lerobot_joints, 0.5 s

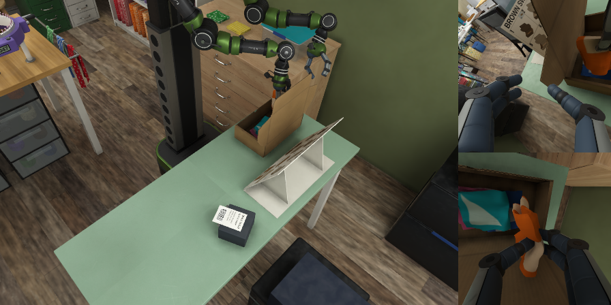R joints -40 26 62 -23 -93 -60, 526 136 183, 6 32 -95, -23 93 30, 0, tips 0 -8 143, 12 9 145, -12 7 145. L joints 26 13 85 35 -112 -21, 591 292 267, 63 -50 -59, -77 -33 -55, 39, tips 0 29 145, 12 -27 147, -12 -27 147. Torso joints 841. Base. Camera 1198 -904 1204, -45 46 -77, 70 72 2
{"right_j1.pos": -40.2, "right_j2.pos": 26.4, "right_j3.pos": 61.9, "right_j4.pos": -23.0, "right_j5.pos": -92.9, "right_j6.pos": -60.2, "right_grip.pos": 0, "right_thumb_x.pos": 0.0, "right_thumb_y.pos": -7.6, "right_thumb_z.pos": 142.7, "right_index_x.pos": 11.5, "right_index_y.pos": 8.6, "right_index_z.pos": 145.1, "right_middle_x.pos": -11.5, "right_middle_y.pos": 7.2, "right_middle_z.pos": 145.2, "left_j1.pos": 25.9, "left_j2.pos": 13.4, "left_j3.pos": 85.0, "left_j4.pos": 35.0, "left_j5.pos": -112.2, "left_j6.pos": -21.1, "left_grip.pos": 31, "left_thumb_x.pos": 0.0, "left_thumb_y.pos": 28.5, "left_thumb_z.pos": 145.5, "left_index_x.pos": 11.5, "left_index_y.pos": -27.0, "left_index_z.pos": 147.1, "left_middle_x.pos": -11.5, "left_middle_y.pos": -27.2, "left_middle_z.pos": 147.0, "t1.pos": 841.2, "forward.pos": 0.0, "left.pos": 0.0, "turn_left.pos": 0.0}

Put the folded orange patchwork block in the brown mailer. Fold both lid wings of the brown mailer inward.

{"right_j1.pos": -39.5, "right_j2.pos": 29.0, "right_j3.pos": 54.1, "right_j4.pos": -20.2, "right_j5.pos": -90.1, "right_j6.pos": -55.6, "right_grip.pos": 0, "right_thumb_x.pos": 0.0, "right_thumb_y.pos": -0.9, "right_thumb_z.pos": 139.7, "right_index_x.pos": 11.5, "right_index_y.pos": 3.3, "right_index_z.pos": 142.8, "right_middle_x.pos": -11.5, "right_middle_y.pos": 1.9, "right_middle_z.pos": 143.0, "left_j1.pos": 25.3, "left_j2.pos": 15.0, "left_j3.pos": 82.2, "left_j4.pos": 38.8, "left_j5.pos": -111.2, "left_j6.pos": -14.1, "left_grip.pos": 31, "left_thumb_x.pos": 0.0, "left_thumb_y.pos": 28.5, "left_thumb_z.pos": 145.5, "left_index_x.pos": 11.5, "left_index_y.pos": -26.9, "left_index_z.pos": 147.0, "left_middle_x.pos": -11.5, "left_middle_y.pos": -27.1, "left_middle_z.pos": 147.0, "t1.pos": 841.2, "forward.pos": 0.0, "left.pos": -0.2, "turn_left.pos": 0.0}
